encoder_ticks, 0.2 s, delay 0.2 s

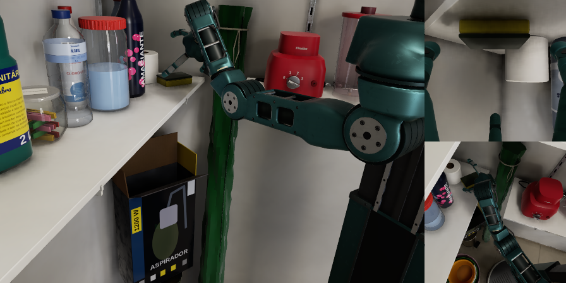R joints 84 77 63 -35 -103 -61, 90 -714 1273, 7 -84 -54, 89 -19 42, 148, tips 0 -85 153, 73 42 152, -73 42 152. Torso joints 659. Camera 628 292 1502, -51 -75 -42, -84 54 5
3004,2921,2766,1645,879,1354,148,0,-85,153,73,42,152,-73,42,152,659

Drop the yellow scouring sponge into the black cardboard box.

3007,2962,2595,1658,980,1424,148,0,-85,153,73,42,153,-73,42,153,659
